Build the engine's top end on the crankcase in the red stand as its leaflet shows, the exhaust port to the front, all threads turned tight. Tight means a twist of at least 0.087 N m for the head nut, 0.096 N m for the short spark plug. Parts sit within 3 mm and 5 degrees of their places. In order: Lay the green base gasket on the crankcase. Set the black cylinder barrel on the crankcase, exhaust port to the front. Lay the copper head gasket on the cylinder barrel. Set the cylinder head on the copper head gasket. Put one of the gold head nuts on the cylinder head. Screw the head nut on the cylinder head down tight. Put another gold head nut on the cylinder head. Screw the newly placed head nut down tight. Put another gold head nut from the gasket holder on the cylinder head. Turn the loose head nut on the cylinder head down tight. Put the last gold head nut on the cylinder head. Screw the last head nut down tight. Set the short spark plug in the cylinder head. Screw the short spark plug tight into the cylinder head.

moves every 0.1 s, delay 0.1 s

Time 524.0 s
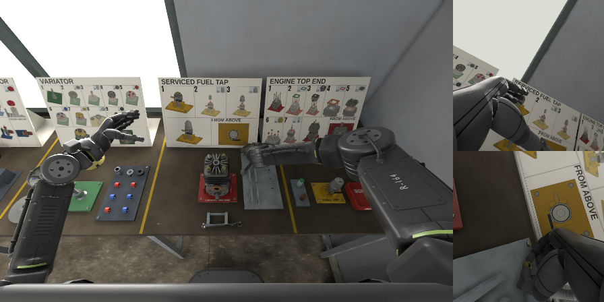C553 R526667365529594517449500586002t514528590i516547591m506536556r492534551l482533546e574577305 L436594343590522538535517408081t513510603i518411604m503411605r489410602l476412586e404614234 E500553

Rm500501500
Rt501503499m500501499
R501499499l500500499
R501495499t500502499
R501489499
R500479500t500503499i500497499m500500501
R500469500l500500501e509477504
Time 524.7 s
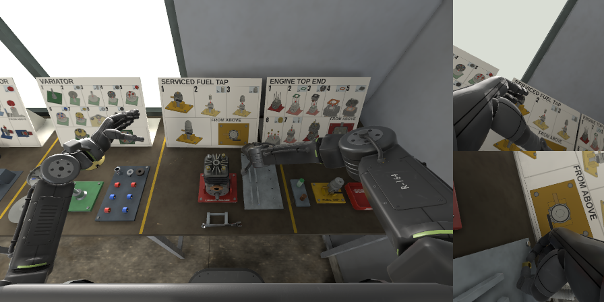C553 R527665365529594517449500586002t514528590i515547591m506537555r491535549l482534544e575575305 L436594343590522538535517408081t513510603i518411604m503411605r489410602l476412586e404614234 E500553

R499454499e513467505
R498442497500499500500e517458504
R493434493500495500500t501504499i501496499e517455503
R487431488500491500500i501496498m500500499l501500499e515451502
R479432483500486500500t501505498i501495497m500500498r500501499
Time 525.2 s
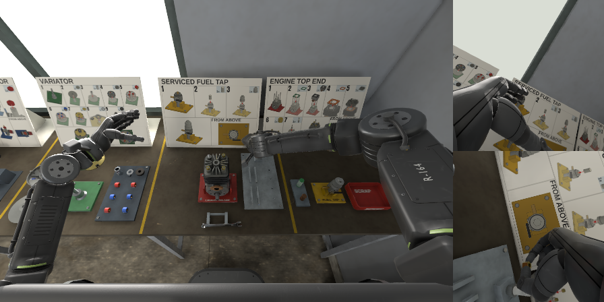C553 R525647364529594519447499585002t514528590i516547592m506537556r491535550l481534545e581561306 L436594343590522538535517408081t513510603i518411604m503411605r489410602l476412586e404614234 E500553

R474433479500482500500t501506498i501494497r500501498l500501498
R467436475499479500500t501506497i501494497m500500498
R461441471499477500500t501507497e496457500
R453453466499477500500r500501499e489463502
R447466461500477500500e481473505
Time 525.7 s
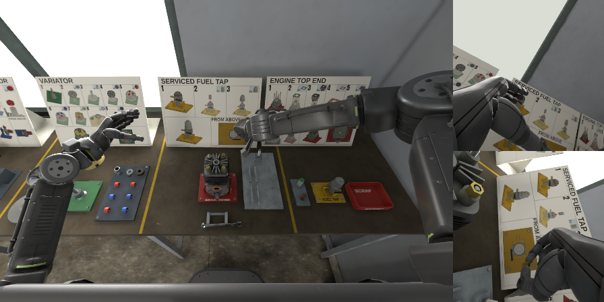C553 R515624357524594524431499572001t515528590i516547592m506537554r491536548l481535543e583547306 L436593343590522538535517408081t513510603i518411604m503411605r489410602l476412586e403614234 E500553

R442482458500478500500
R440494457500479500500
R445500461499481500500
R454503467499484500500t501504498i501496497
R470502477t500503499i500497499r500499500
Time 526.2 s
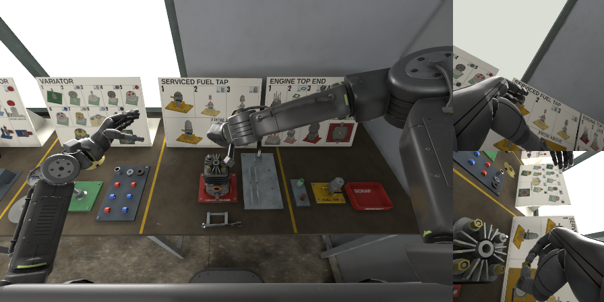C553 R494617343517594530413500549001t515528590i516547592m506537553r491536547l481535543e574542309 L436594343590522538535517408081t513510603i518411604m503411605r489410602l476412586e404614234 E500553

R484501486500494501500m500500501r500499501l501499501
Rm500500502r500499502
R499500497t501503499i501497498l501499502
hold
hold
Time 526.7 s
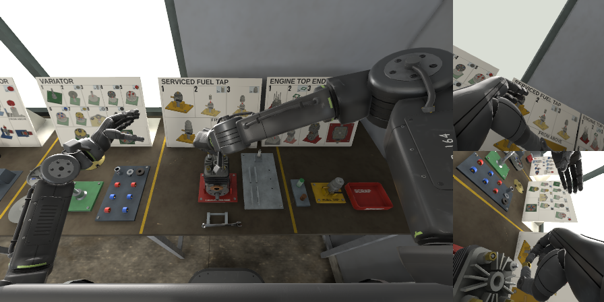C553 R486617337514594531409500541002t514528590i515547592m506537555r492535549l482534544e569543310 L436594343590522538535517408081t513510603i518411604m503411605r489410602l476412586e404614234 E500553

R500503500
R500506500
R500508500e496502501
R501507500e496502501
Re496502501
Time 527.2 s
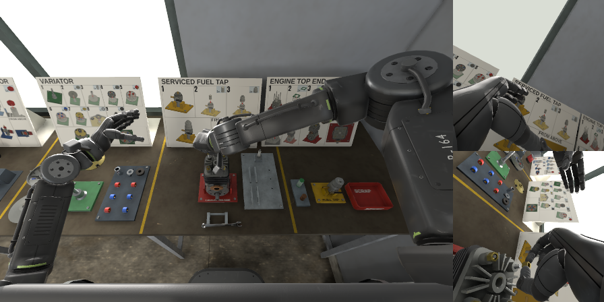C553 R486619337514594531409500541002t515528591i516547591m506537555r492535549l482534545e569544310 L436594343590522538535517408081t513510603i518411604m503411605r489410602l476412586e404614234 E500553

R501502499
hold
hold
hold
hold
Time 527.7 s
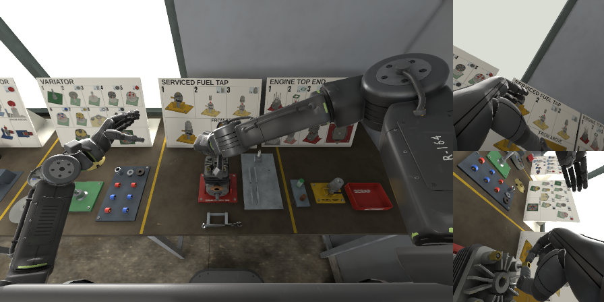C553 R486621338514594531409499541002t515528591i516547591m506537555r492535549l482534545e568545310 L436595343590522538535517408081t513510603i518411604m503411605r489410602l476412586e404614234 E500553

R501501499
R501503499500500499500
R501504499
R501505498
hold
R501502499500501500500
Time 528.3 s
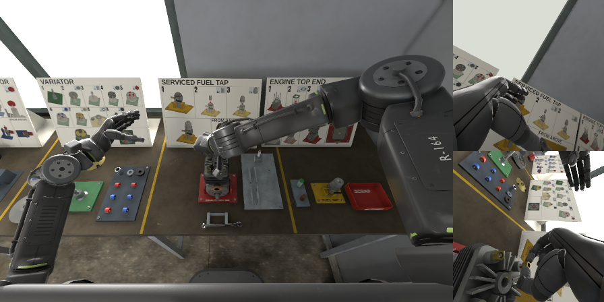C553 R486622338514594531409500541002t515528591i516547591m506537555r492535549l482534545e568545311 L436595343590522538535517408081t513510603i518411604m503411605r489410602l476412586e404614234 E500553

hold
Ri500496498
Rt501504498l500501499
Rt501505498i501495498m500500499r500500499
Rt501504498i501496498
Rt501505498i501495498r500501499l500500499
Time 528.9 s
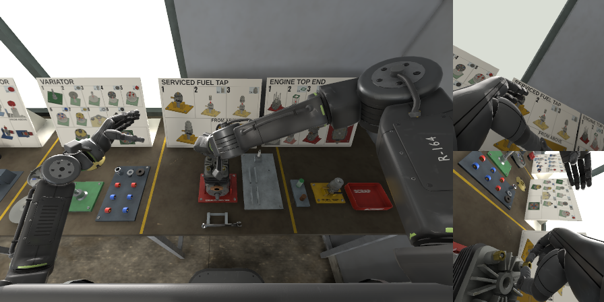C553 R486623338515594531409500542002t515528590i516547591m506537555r492535549l482535544e567546311 L436595343590522538535517408081t513510603i518411604m503411605r489410602l476412586e404614234 E500553

Rt501506498i501495497m500500499r500501499
Ri501494497r500501499
Rt501505498i501495498r500500499
Rt500502499i500498499r500499500
Rt500499500i500501500m500500501r500500501
Rt500498500
Rt500498500i500502500
Rt500497500i499503500
Rt500496500i499505500
Rt500498500i499505500m500499502r500499502l500499502
Rm500499505r500499503l501498503
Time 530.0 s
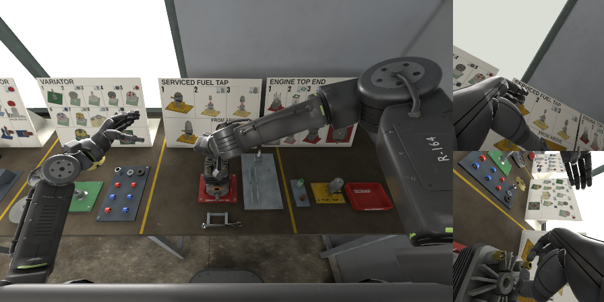C553 R486623338515594531409500542009t515523590i515553591m506537555r492536549l482534544e567546311 L436595343590522538535517408081t513510603i518411604m503411605r489410602l476412586e404614234 E500553

Rm500500505r500500503l501499504
Ri500501500m499500505r500500503l500500503
R501499499496500502500l500500502
R501499499492500504500r500500502
R502499499487500506500m500500501r500500501l500500501
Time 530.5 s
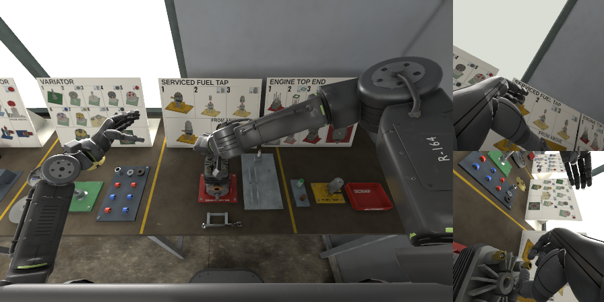C553 R486623338514595529409501542010t515524590i515555591m505536561r492535553l482533548e567546311 L436595343590522538535517408081t513510603i518411604m503411605r489410602l476412586e404614234 E500553

R503499499485500507500l500500502
R503499499483500508500r500499501
R503499499483500508500
R502498500484500508500
R501498500487500507500r500499501e499491499
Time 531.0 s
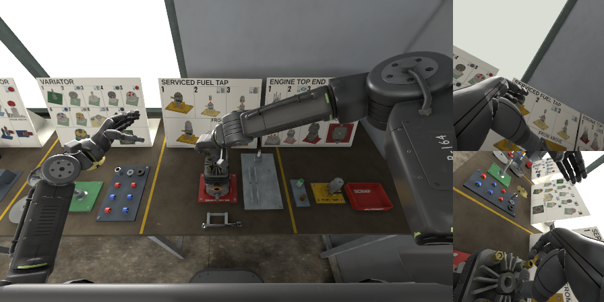C553 R486623337506599509409501541010t515524590i515555591m505536562r492534555l482533550e570544310 L436595343590522538535517408081t513510603i518411604m503411605r489410602l476412586e404614234 E500553

R501498500
hold
hold
hold
hold
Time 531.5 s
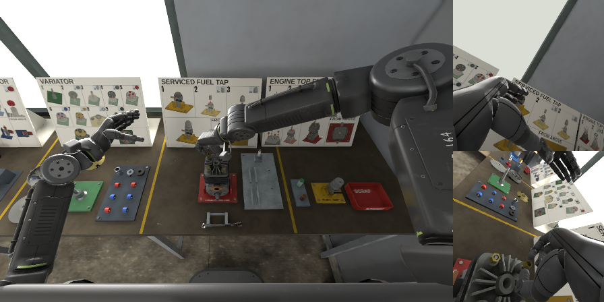C553 R486622337501600500409501541010t515524590i515555591m505536562r492534556l482533550e569541310 L436594343590522538535517408081t513510603i518411604m503411605r489410602l476412586e404614234 E500553

hold
Rt500505500i500495500
hold
Ri500495500
Ri501495500
Rt500501500i501495500
Rt500501500i500501500
Rt500499500i500499499
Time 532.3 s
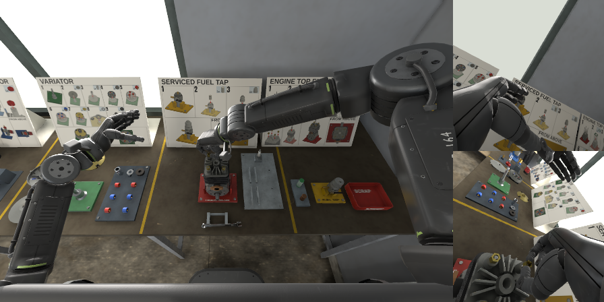C553 R486622337501600500409501541002t515528591i515549592m505536562r492534556l482533550e570541310 L436594343590522538535517408081t513510603i518411604m503411605r489410602l476412586e404614234 E500553

Rt500502499i500496498m500500499r500500499l501500499
Rt500504497i501493497m500500497r500500497l501500498
Rt500505497i501492496
Rt501506497m500500497l501500498
Rm500500497r500500498l500500498
Rr500500498
Rm500500497r500500498l500500498
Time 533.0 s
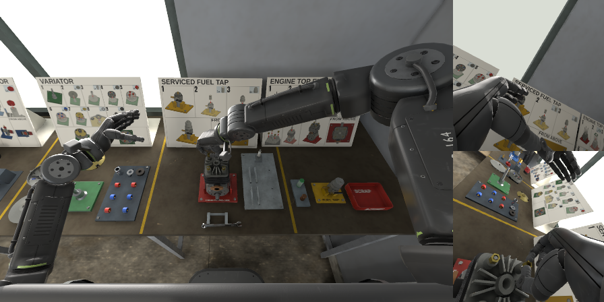C553 R486622337501600500409501541000t515529590i515548592m505536558r492533552l483533547e570541310 L436594343590522538535517408081t513510603i518411604m503411605r489410602l476412586e404614233 E500553

Rr500500498
hold
Rm500500498r500500498l500501498
hold
hold
Rm500501499r500501499l500501499
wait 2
Rt501503498i501497498m500499501r500499501l500499501
Rt500497500i500504500m500499502r500499502l500499502
Rt499496500i501505500m500499503r500499503
Rt496497500i504503500m500500503l501500502
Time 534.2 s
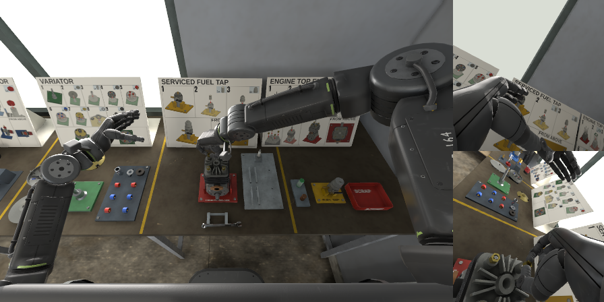C553 R486622337501600500409501541003t515528589i515550592m505536554r492533549l482534545e570541310 L436594343590522538535517408081t513510603i518411604m503411605r489410602l476412586e404614234 E500553

Rt492500500i507499500r500500502
Rt491502500i507497500m500500502r500500502
Rt494504500i504496500l500500501
Rt500505499i500495499
Rt505508498i496492497m500500501r500500501l500500501
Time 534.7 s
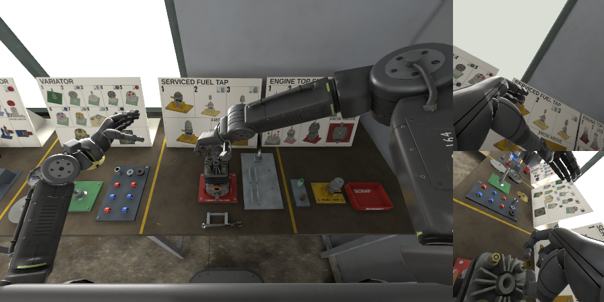C553 R486622337501600500409501541001t505529590i523549592m505536558r492533553l482534547e569541310 L436594343590522538535517408081t513510603i518411604m503411605r489410602l476412586e404614234 E500553

Rt507509497i495491496
Rt506506499i496493498
Rt507506498
Ri497494496l500500501
Rt507506496i497493495r500500501
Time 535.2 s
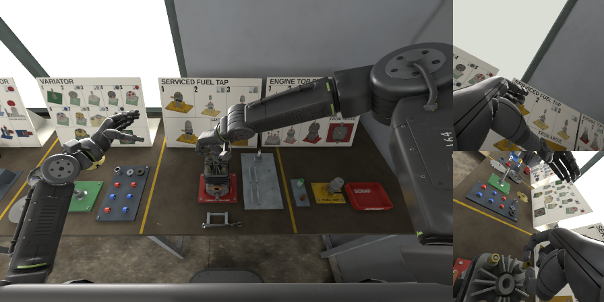C553 R486622337501600500409500541000t508531590i521546593m505536558r492533553l482534547e569541310 L436594343590522538535517408081t513510603i518411604m503411605r489410602l476412586e404614234 E500553

Rm500500501
Rt506507496i496493495
Rt506508496
hold
Rt504508496i501492496
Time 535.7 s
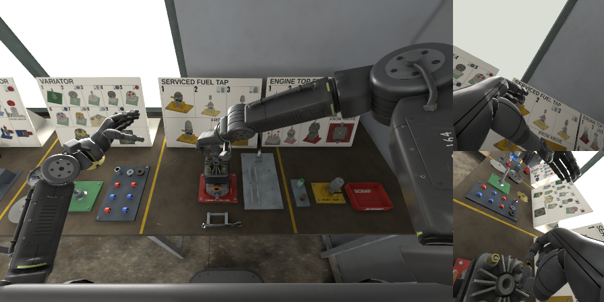C553 R486622337501600500409501541000t514530590i515548592m505536559r492533554l482534548e570541310 L436594343590522538535517408081t513510603i518411604m503411605r489410602l476412586e404614234 E500553

Rt501499499i500501499
Rt501497499i500504499
Rt501496500
Rt498497500i502503500
Rt493499500i505500500
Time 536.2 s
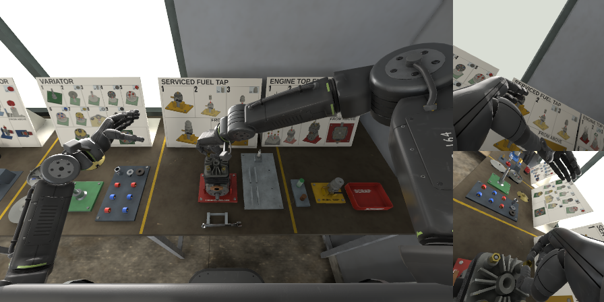C553 R486622337501600500409501541004t516527589i515551591m505536559r492533554l482534548e569541310 L436594343590522538535517408081t513510603i518411604m503411605r489410602l476412586e404614234 E500553

Rt490502500i508498500
Rt491503500i507496500
Rt497505500i503495500
Rt503507499i498493498
Rt507509498i495491497
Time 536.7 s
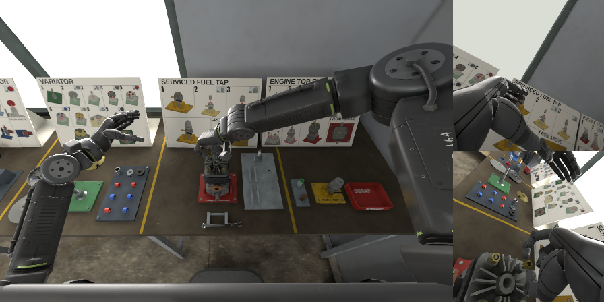C553 R486622337501600500409501541001t505529590i524549592m505536559r492533554l482534548e569541310 L436594343590522538535517408081t513510603i518411604m503411605r489410602l476412586e404614234 E500553

Rt507506498i495493497
hold
Rt506505497
Rt506506496
Rt506507496
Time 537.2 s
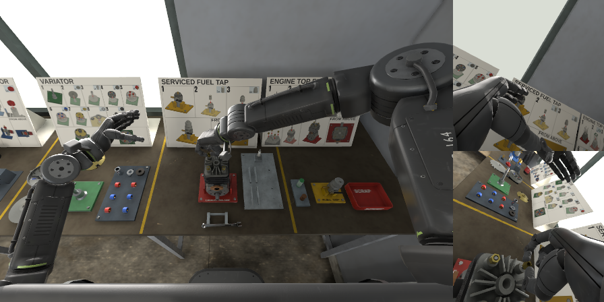C553 R486622337501600500409501541000t509531591i520546592m505536559r492533554l482534548e570541310 L436594343590522538535517408081t513510603i518411604m503411605r489410602l476412586e404614234 E500553

Rt506507496i497493496
Rt506508496
Rt506508495
hold
Rt502499499i499500499
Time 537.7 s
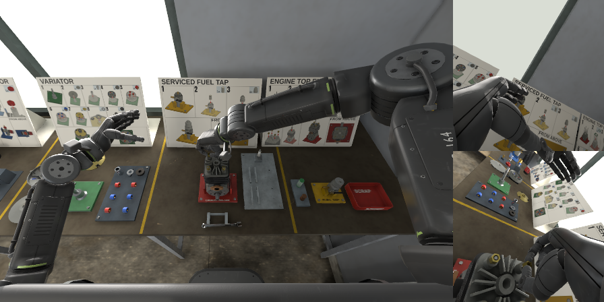C553 R486622337501600500409501541000t514530590i516548593m505536559r492533554l482534548e570541310 L436594343590522538535517408081t513510603i518411604m503411605r489410602l476412586e404614234 E500553

Rt501497499i499503499
Rt501496499i499505499
Rt499497500i501503500
Rt495499500i504501500
Rt491501501i507498500
